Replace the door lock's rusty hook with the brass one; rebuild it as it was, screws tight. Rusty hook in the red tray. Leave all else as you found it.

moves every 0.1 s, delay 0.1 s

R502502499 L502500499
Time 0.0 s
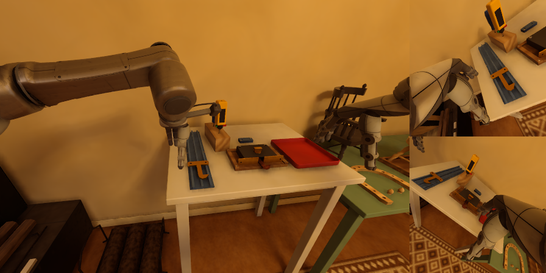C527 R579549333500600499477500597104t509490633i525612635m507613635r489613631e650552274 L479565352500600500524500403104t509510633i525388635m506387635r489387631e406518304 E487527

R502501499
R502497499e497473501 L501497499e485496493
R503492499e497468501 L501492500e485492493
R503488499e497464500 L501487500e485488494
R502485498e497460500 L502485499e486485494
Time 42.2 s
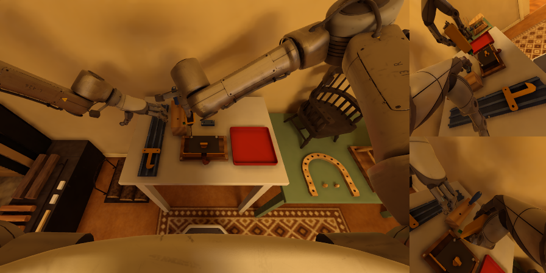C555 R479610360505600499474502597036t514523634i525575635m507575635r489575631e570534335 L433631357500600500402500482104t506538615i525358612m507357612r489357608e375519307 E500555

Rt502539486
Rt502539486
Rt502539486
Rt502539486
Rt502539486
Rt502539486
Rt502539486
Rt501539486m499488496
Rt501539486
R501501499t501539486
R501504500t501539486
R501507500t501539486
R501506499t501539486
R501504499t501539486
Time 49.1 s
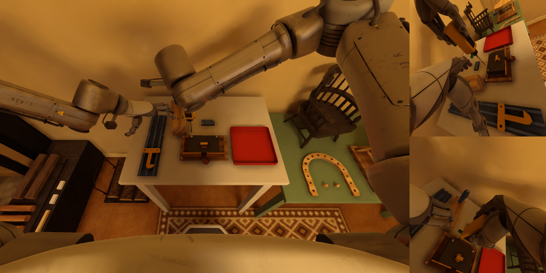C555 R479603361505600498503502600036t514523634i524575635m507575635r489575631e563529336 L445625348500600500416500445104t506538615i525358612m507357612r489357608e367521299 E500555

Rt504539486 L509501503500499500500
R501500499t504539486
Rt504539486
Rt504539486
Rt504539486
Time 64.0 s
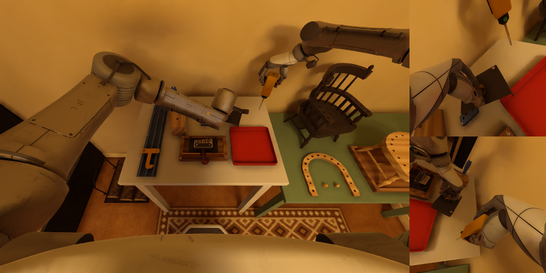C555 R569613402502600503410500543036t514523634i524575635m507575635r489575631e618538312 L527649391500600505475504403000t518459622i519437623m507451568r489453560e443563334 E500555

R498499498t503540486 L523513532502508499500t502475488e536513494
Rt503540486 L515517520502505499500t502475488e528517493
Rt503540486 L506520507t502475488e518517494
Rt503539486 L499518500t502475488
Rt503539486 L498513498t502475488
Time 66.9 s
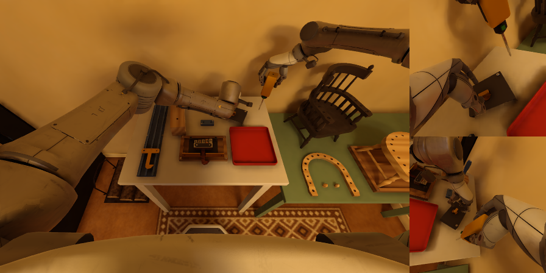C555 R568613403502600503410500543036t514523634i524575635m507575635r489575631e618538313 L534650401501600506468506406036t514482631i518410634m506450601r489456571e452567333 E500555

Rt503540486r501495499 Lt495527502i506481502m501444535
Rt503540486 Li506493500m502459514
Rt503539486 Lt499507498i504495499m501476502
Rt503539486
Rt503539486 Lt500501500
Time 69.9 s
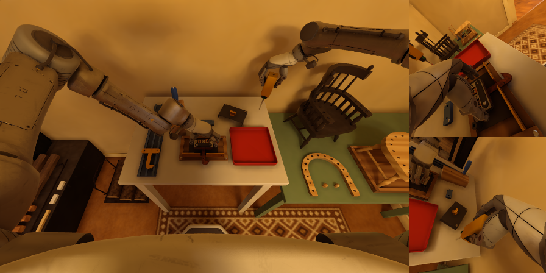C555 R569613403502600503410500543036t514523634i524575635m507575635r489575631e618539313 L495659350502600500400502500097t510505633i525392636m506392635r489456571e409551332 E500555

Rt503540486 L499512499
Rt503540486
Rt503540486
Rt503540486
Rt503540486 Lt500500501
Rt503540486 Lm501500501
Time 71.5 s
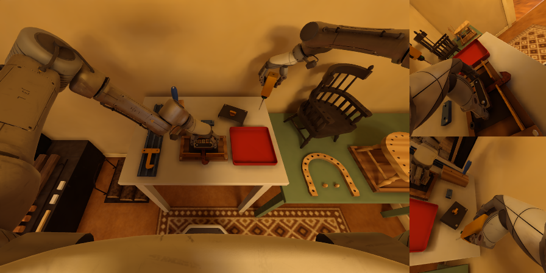C555 R569613403502600503410500543036t514523634i524575635m507575635r489575631e618539313 L495658350502600500400502500095t510504634i525393636m507394636r489457571e409549332 E500555

Rt504540486 Lt500501500
Rt504540485 Lt500498500
Rt504540485 L499501498t501495500i500503499m500504499
Rt504539486 L499502498t501495500
Rt504539486 L499502498t501495500i500504500m500504500
Rt504540486 Lt501495500i500505500m500506500
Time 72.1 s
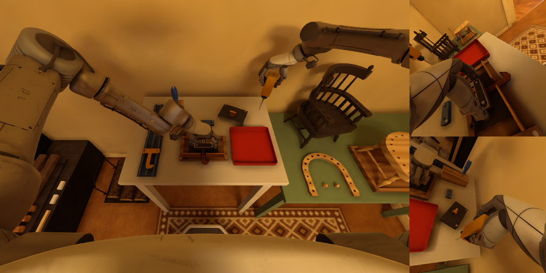C555 R569613403502600503410500543036t514523634i524575635m507575635r489575631e618539313 L495658349502600500400502500089t510502634i525396635m507396635r489456571e409550332 E500555

Rt504540485 L500501498t500499500i500506500
Rt504540485 Li500505500m500505500
Rt504540485 Lt500494501i500500501m500501500
Rt504539486 Lt501487501i500501501m500502500r500500497
Rt504539486 Lt501487501
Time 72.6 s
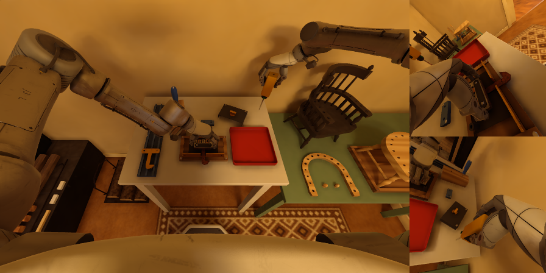C555 R569613403502600503410500543036t514523634i524575635m507575635r489575631e618539313 L495658349502600500400502500085t510501633i525400636m507400635r489456571e409550332 E500555

Rt504540485 Lt501489501i500503500r500500497
Rt504540485 Lt500490501i500504500m500503500r500500497
Rt504540485 Lt500491501m500504500r500500497
Rt504540485 Lt500490501r500500497
Rt504540485 Lt500490501r500499497
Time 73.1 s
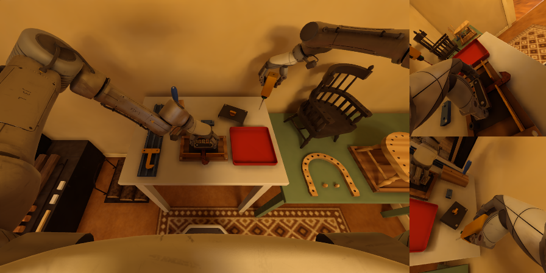C555 R569613403502600503410500543036t514523634i524575635m507575635r489575631e618539313 L495658349502600500400502500084t510500634i526400636m507400635r489456566e409550332 E500555

Rt504540485 L499495499
Rt504540485 L499487499t500490501m500503500r500499497
Rt504540485 L495483499
Rt504540485 L489483500
Rt504540485 L477489501t500491500r500499499
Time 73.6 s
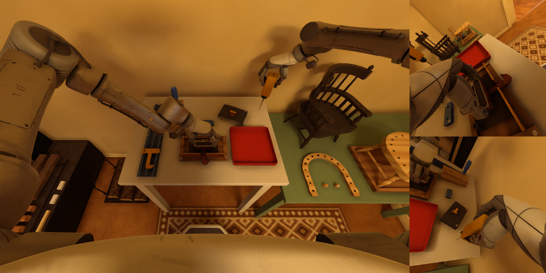C555 R569613403502600503410500543036t514523634i524575635m507575635r489575631e618539313 L494653349502600500400502500084t510500634i526399635m507399635r489455562e407544331 E500555

Rt504540485 L464496503
Rt504540485 L453502504
Rt504540485 L448504505
Rt504540485 L446504505
Rt504540485 L446504504
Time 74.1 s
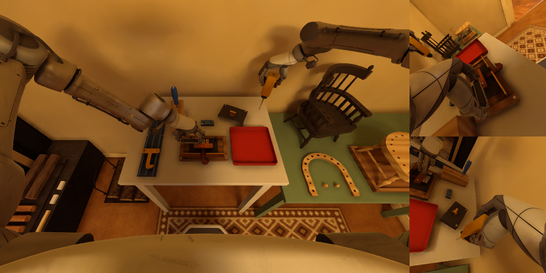C555 R569613403502600503410500543036t514523634i524575635m507575635r489575631e618539313 L476651351502600500400502500084t510499633i526399635m507399635r489454561e396541327 E500555

Rt504540485 L446504504
Rt504540485 L447504505
Rt504540485 L448504506
Rt504540485 L449504508e481497486
Rt504540485 L456504514e485504489
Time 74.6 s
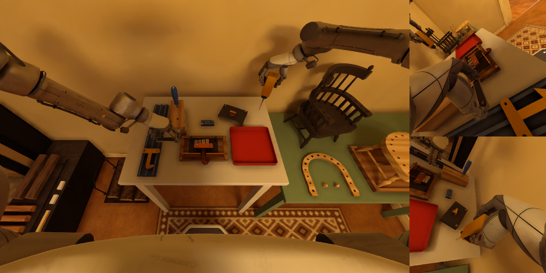C555 R569613403502600503410500543036t514523634i524575635m507575635r489575631e618539313 L446653355502600500400502500084t510499633i526399635m507399635r489454561e380539317 E500555

Rt504540485e496497503 L465505521e491509494
Rt504540485 L478505532e501517502
Rt504540485e496495503 L487507540e509524508
Rt504540485 L494508541e515527511
Rt504540485 L497507536
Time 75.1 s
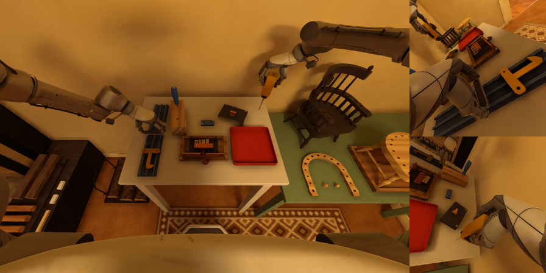C555 R569613403502600504410500543036t514523634i524575635m507575635r489575631e618538313 L432656370502600500400502500084t510500633i526399635m507399635r489454561e381550317 E500555

Rt504540485 L499510525
Rt504540485 L500515512
Rt504540485 L500515503
Rt504540485 L500512499
Rt504540485 L500507499
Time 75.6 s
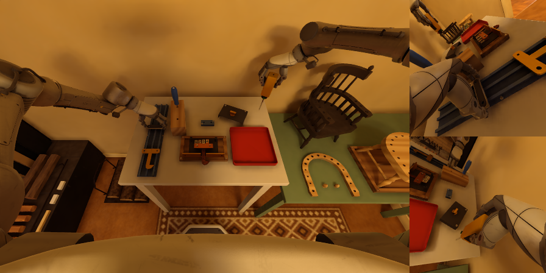C555 R569613402502600503410500543036t514523634i524575635m507575635r489575631e618538313 L432662379502600500400502500084t510500633i526399635m507399635r489454561e386559320 E500555

Rt504540485
Rt504540485
Rt504540485
Rt504540485 Lt500492501
Rt504540485 L500500498t500497500i500501500m500501500
Rt504540485 L500499498t500501500i500499500m500499500
Rt504540485 L499498499
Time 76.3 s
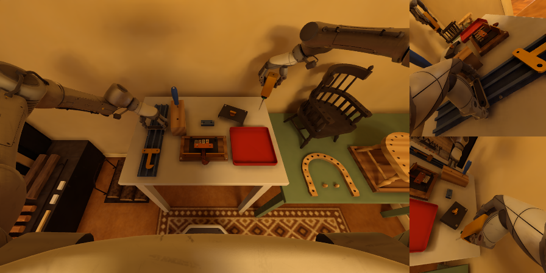C555 R569613403502600503410500543036t514523634i524575635m507575635r489575631e618538313 L432663379502600500400502500085t510500633i526399635m507399635r489454561e386559320 E500555

Rt504540485 L499496499t500501500i500499500m500499500
Rt504540485 L500490498t500501500i500499500m500499500
Rt504540485 L500485495t500502500i500498500m500497500
Rt504540485 L500484482t499505500i500494500m500494500r500501504
Rt504540485 L502488465i500495500m500495500r500502507
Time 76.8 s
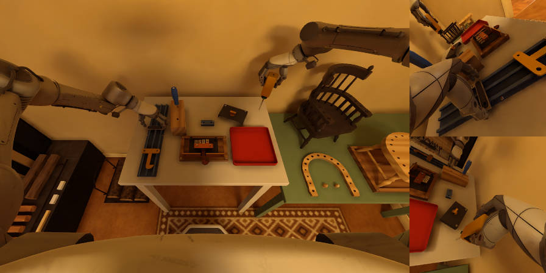C555 R569613403502600503410500543036t514523634i524575635m507575635r489575631e618538313 L432658378502600500400502500090t510503633i526396635m507396635r489454561e383554318 E500555

Rt504540485 L506491453t500502500r500502507
Rt504540485 L513492450r500501505
Rt504540485 L526494458r500500503
Rt504540485r499494499 L540496470r500500502
Rt504540485 L550497483
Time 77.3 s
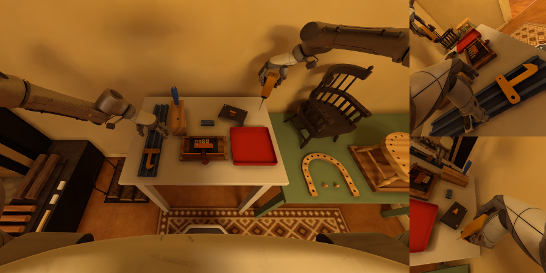C555 R569613403502600503410500543036t514523634i524575635m507575635r489575631e618538313 L440654357502600501400502500097t509506633i526392635m507392635r489456570e376546313 E500555

Rt504540485 L554497490r500500501
Rt504540485 L555497493
Rt504540485 L554497493
Rt504540485 L554497492
Rt504540485 L554497492
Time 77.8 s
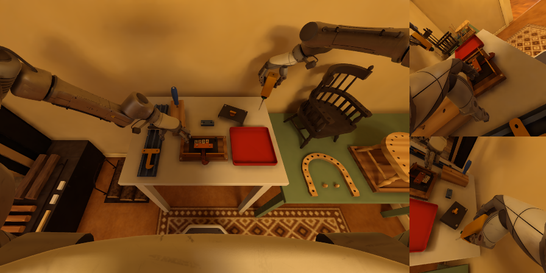C555 R569613403502600503410500543036t514523634i524575635m507575635r488575632e618538313 L467652352501600500400501500097t509505633i526392635m507392635r489456571e390545323 E500555

Rt504540485r501494498 L554497493
Rt504540485 L552498494
Rt504540485 L542506494
Rt504540485 L529515495
Rt504540485r500495499 L514519497
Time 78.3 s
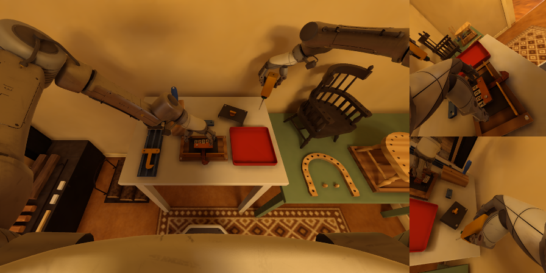C555 R568613403502600503410500543036t514523634i524575635m507575635r489575631e617538313 L492653350501600500400501500097t509505633i526392635m507392635r489456571e407548331 E500555

Rt504540485 L504516499
Rt504540485 L499511499
Rt504540485
Rt504540485
Rt504540485
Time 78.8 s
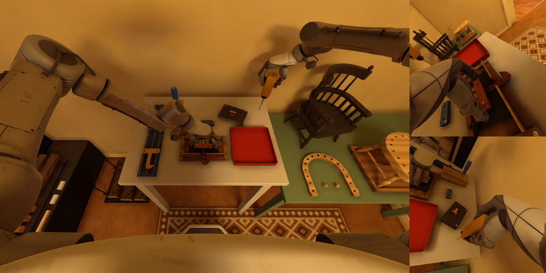C555 R569613403502600503410500543036t514523634i524575635m507575635r489575631e618538313 L495659349502600500400502500097t509505633i526392635m507392635r489456571e408553331 E500555

Rt504540485
Rt504540485
Rt504540485 Lt500497500i500501500m500501500
Rt504540485 L498501499t501494500i500505500m500505500
Rt504540485 L498502499t501493500i500505500
Rt504540485 L498502499t501496500i500505500m500505500
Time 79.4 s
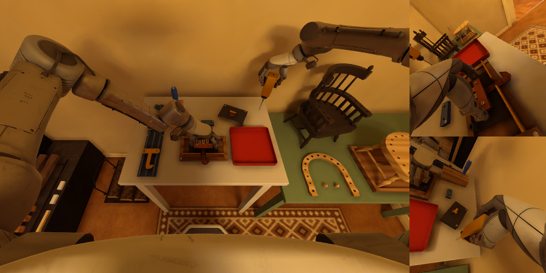C555 R569613403502600503410500543036t514523634i524575635m507575635r489575631e618538313 L495659349502600500400502500090t510502633i526396635m507395635r489456571e408553331 E500555

Rt504540485 Lt500499500i500505500m500505500
Rt504540485 Li500505500m500505500
Rt504540485r500494499 Lt500497501i500501500m500501500
Rt504540485 Lt501491501i500501500m500501500r500500499
Rt504540485 Lt501486501i499502501m500502500r500500497
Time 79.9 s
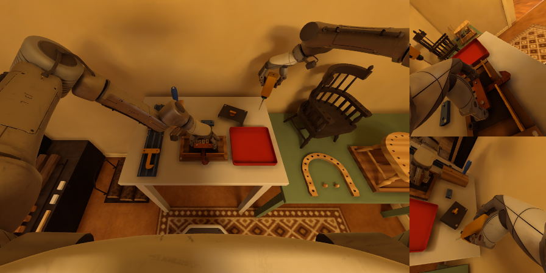C555 R569613403502600503410500543036t514523634i524575635m507575635r488575632e618538313 L495659349502600500400502500085t510501634i526399635m507399635r489456571e408553331 E500555

Rt504540485 L499501498500500500500t501488501i499503501
Rt504540485 Lt501489501i499504501m500503500r500500497
Rt504540485 Lt500490501m500504500r500500497
Rt504540485 Lt500490500i500504500r500500497
Rt504540485 Lt500490500r500500497
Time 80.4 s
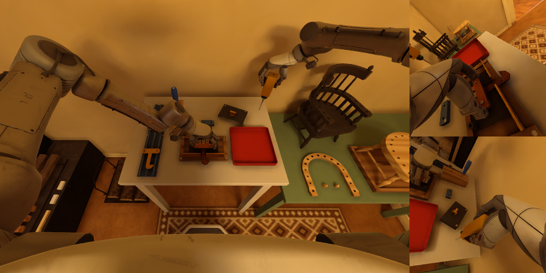C555 R569613403502600503410500543036t514523634i524575635m507575635r488575632e618538313 L495659349501600500400501500084t510499634i525399636m507399635r489456566e408553331 E500555

Rt504540485i498478493 Lt500490500r500499497
Rt504540485 L499494499t500489501r500499497
Rt504540485 L499486499t500490501
Rt504540485r501493498 L493481499t500490501r500499498
Rt504540485 L483480501t500490501
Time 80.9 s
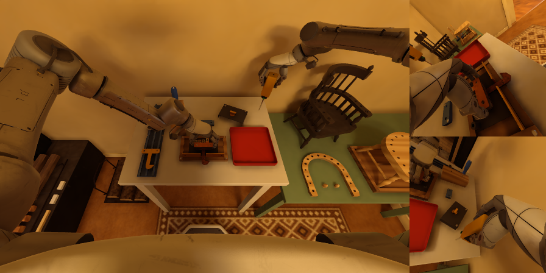C555 R569613403502600503410500543036t514523634i524575635m507575635r489575632e618538313 L494654349502600500400502500084t511499634i526399635m507399635r489455562e407548331 E500555

Rt504540485 L467486502t500490501r500499499
Rt504540485r500494498 L452494504t500490501
Rt504540485 L443501504t500490500
Rt504540485 L441501505t500491500
Rt504540485 L442502506t500491500i500505501
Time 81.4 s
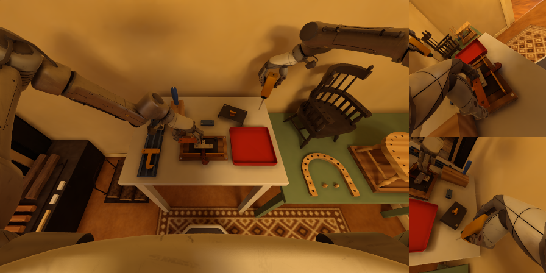C555 R569613403502600503410500543036t514523634i524575635m507575635r489575631e618538313 L471651352502600500400502500084t511499634i526399635m507398635r489454561e390544323 E500555

Rt504540485r500495499 L443503508t500491501
Rt504540485 L445506513t500491501
Rt504540485 L447509518t500490500
Rt504540485 L450512522t500490500
Rt504540485r501494498 L453514525t499490500
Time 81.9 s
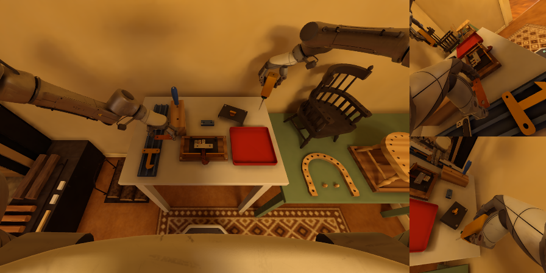C555 R569613403502600503410500543036t514523634i524575635m507575635r489575631e618538313 L443654360502600500400502500084t511499633i526399636m507398635r489454561e377546315 E500555

Rt504540485 L464518521t499491501
Rt504540485 L477521514t499491501
Rt504540485r500495499 L489519505t499490501
Rt504540485 L496514501t499490500i500504500
Rt504540485 L500508499t499490500
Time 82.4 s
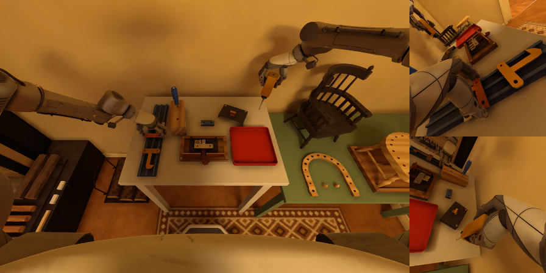C555 R569613403502600503410500543036t514523634i524575635m507575635r489575631e618538313 L431663366502600500400502500084t511499634i526399636m507398635r489454561e378555314 E500555

Rt504540485 Lt499490500
Rt504540485 Lt499491501
Rt504540485 Lt499491501
Rt504540485 Lt499492501
Rt504540485 L500500499t500497500i500502500m500501500
Rt504540485 L500499499t500500499i500499500m500499500
Rt504540485 L500498499
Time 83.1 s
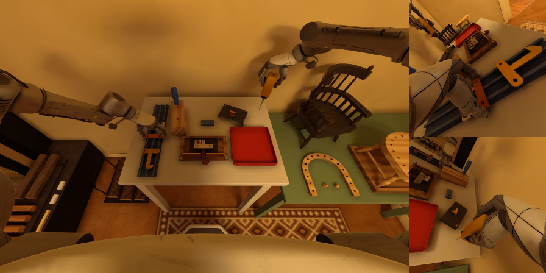C555 R569613403502600503410500543036t514523634i524575635m507575635r489575631e618538313 L432663366502600500400502500085t510500634i526399635m507398635r489454561e378555314 E500555

Rt504540485 L500497499t500501500i500499500m500499500
Rt504540485 L500492498i500499500m500499500
Rt504540485 L502485497t500503500i500497500m500498500
Rt504540485 L512482491t499506500i500494500m500494500r500501503
Rt504540485 L525483484t499505500i500496500m500495500r500501506
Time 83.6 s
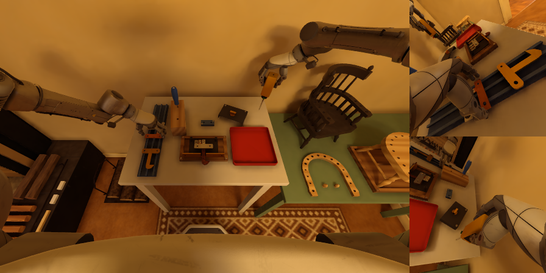C555 R569613403502600503410500543036t514523634i524575635m507575635r489575631e618538313 L432659366502600500400502500090t510502633i526395635m507396635r489454561e377550314 E500555

Rt504540485 L537486477i499499500m500498500r500501506
Rt504540485 L543487475r500501506
Rt504540485 L547490477r500501504
Rt504540485 L549492481t500499500r500501503
Rt504540485 L551495485
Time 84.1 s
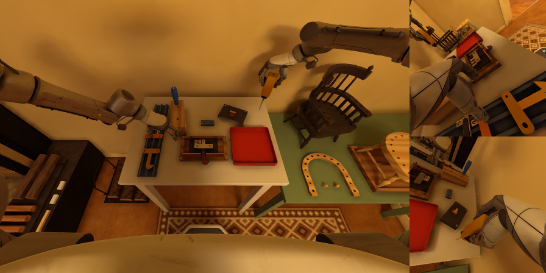C555 R569613403502600503410500543036t514523634i524575635m507575635r489575631e618538313 L450652356501600500400501500098t509506633i525393635m507392635r489456569e379545316 E500555

Rt504540485 L552498489r500500501
Rt504540485 L553500492
Rt504540485 L553500494
Rt504540485 L553500494
Rt504540485 L551501493
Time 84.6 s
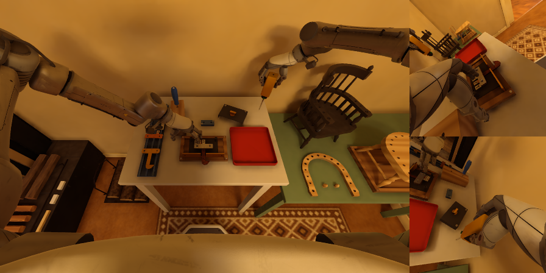C555 R569613403502600503410500543036t514523634i524575635m507575635r489575631e618538313 L478651351501600500400501500097t510505633i525393635m507392635r489456571e395544326 E500555

Rt504540485 L539509494
Rt504540485 L523519496
Rt504540485 L509523498
Rt504540485 L502518499
Rt504540485 L499511499
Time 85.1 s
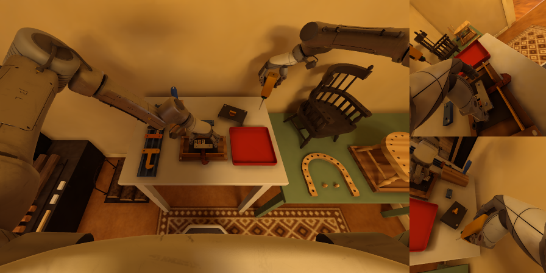C555 R568613403502600503410500543036t514523634i524575635m507575635r489575631e618538313 L495658349501600499400501500097t510505633i525393635m507392635r489456571e408552331 E500555

Rt504540485
Rt504540485
Rt504540485
Rt504540485
Rt504540485
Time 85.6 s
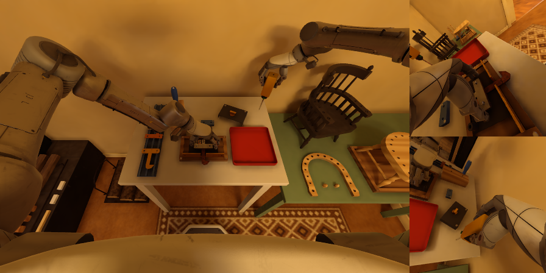C555 R569613403502600503410500543036t514523634i524575635m507575635r489575631e618538313 L495659349501600500400501500097t510505633i525393635m507392635r489456571e408553331 E500555

Rt504540485 Lt500497500i500502500m499501500
Rt504540485 L498501499t501493500i500505500m499505500
Rt504540485 L498502499i500506500m500505500
Rt504540485 Lt501493500i500506500m500505500
Rt504540485 Lt500499500i500506500m500505500
Rt504540485 Li500501500m500505500
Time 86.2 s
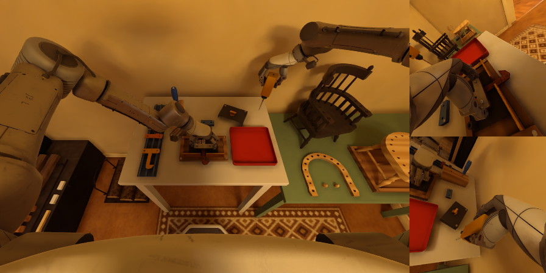C555 R569613403502600503410500543036t514523634i524575635m507575635r489575631e618538313 L495660349501600500400501500085t510500633i525399635m507399635r489456571e408554331 E500555

Rt504540485 Lt500495501i500502501m500501500
Rt504540485 L499501499t501489501i500504501m500501500r500500498
Rt504540485 Lt501487501i500505501m500502500r500500497
Rt504540485 Lt501488501m500503500r500500497
Rt504540485 Lt501489501r500500497
Rt504540485 Lt501489501r500500497
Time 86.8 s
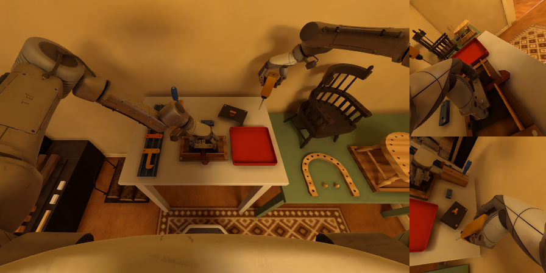C555 R569613403502600503410500543036t514523634i524575635m507575635r489575631e618538313 L495660349501600500400501500084t511499634i526399636m507399635r489456568e408554331 E500555

Rt504540485 Lt501489500r500500497
Rt504540485
Rt504540485 Lt501489500r500499497
Rt504540485 L500495499
Rt504540485 L500488499
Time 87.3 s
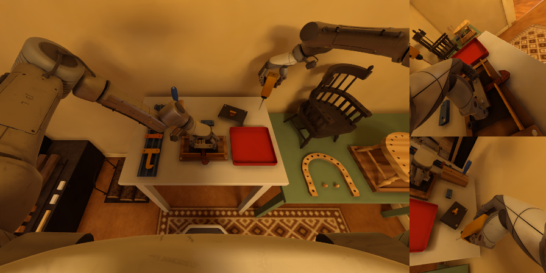C555 R569613403502600503410500543036t514523634i524575635m507575635r489575631e618538313 L495660349501600500400501500084t511499633i526399636m507399635r489456564e408554331 E500555

Rt504540485 L497481499t501489501i499506500r500499498
Rt504540485 L493478499
Rt504540485 L479483501
Rt504540485 L463492502
Rt504540485 L451498503
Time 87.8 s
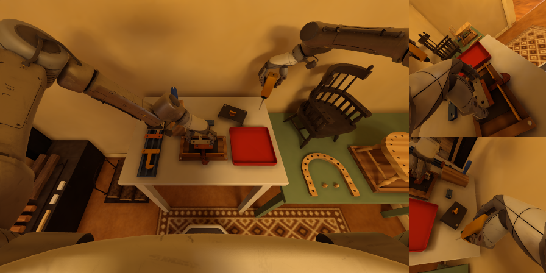C555 R568613403502600503410500543036t514523634i524575635m507575635r489575631e617538313 L487651350501600500400501500084t511498634i525399635m507398635r489454561e400545329 E500555

Rt504540485 L447501504
Rt504540485 L447501505
Rt503540485 L448501504
Rt503540485 L449502507
Rt503540485 L449504510
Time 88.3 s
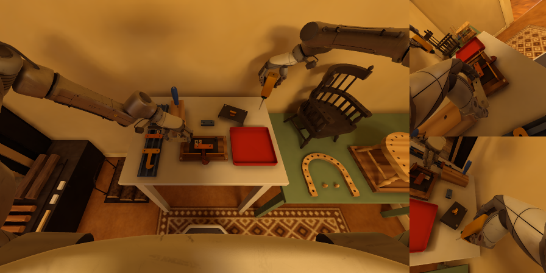C555 R569613403502600503410500543036t514523634i524575635m507575635r489575631e618538313 L460651353502600500400502500084t511498634i525399635m507398635r489454561e383544319 E500555

Rt503540485 L450507515
Rt503540485 L452510519
Rt503540485 L455512522
Rt503540485 L459512523t500490501i500506501m500504500r500499500
Rt503540485 L470515518
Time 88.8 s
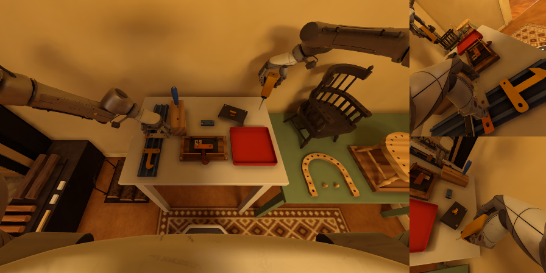C555 R569613403502600503410500543036t514523634i524575635m507575635r489575631e618538313 L436656363502600500400502500084t511498634i525399635m507398635r489454561e376549314 E500555

Rt503540485 L483519510
Rt503540485 L494518503
Rt503540485 L499513500
Rt503540485 L500507499
Rt503540485
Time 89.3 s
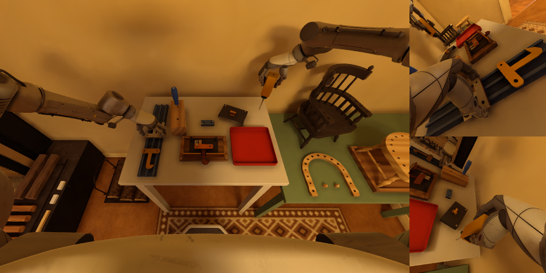C555 R569613403502600503410500543036t514523634i524575635m507575635r489575631e618538313 L432663366502600500400502500084t511498634i526399635m507398635r489454561e377555314 E500555

Rt503540485
Rt503540485
Rt503540485 Lt501491500i499505500
Rt503540485 L500501499t500496500i500502500m500501500
Rt503540485 L500500499t500501500i500499500m500499500
Rt503540485 L500498499
Rt503540485m499487495 L500497499t500501500i500499500m500499500
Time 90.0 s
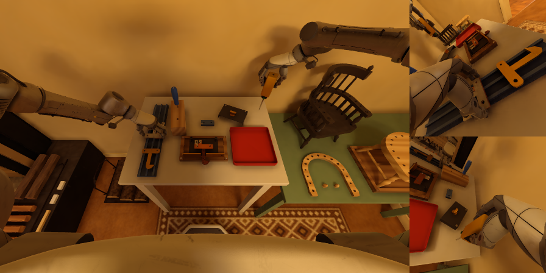C555 R569613403502600503410500543036t514523634i524575635m507575635r489575631e618538313 L432662366502600500400502500086t510500634i526398635m507397635r489454561e377555314 E500555

Rt503540485 L500491498i500499500m500499500
Rt503540485 L502485497t500502500i500498500m500497500e501481503
Rt503540485 L513482491t499505500i500495500m500495500r500501503
Rt503540485 L527484483m500496500r500502506
Rt503540485 L539487477r500503507
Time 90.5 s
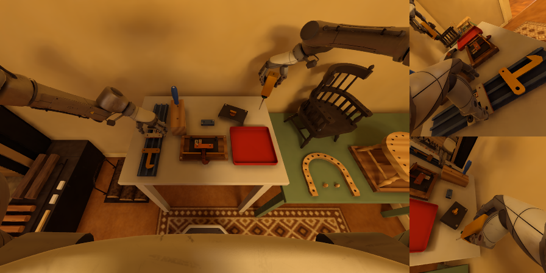C555 R569612403502600503410500543036t514523634i524575635m506575635r489575631e618537313 L437655363501600500400501500096t510505634i526393635m507393635r489455564e377547314 E500555

Rt503540485 L544489475r500501506
Rt503540485 L548491477r500501504
Rt503540485 L550493481
Rt503540485 L551496486
Rt503540485 L552499490r500500501
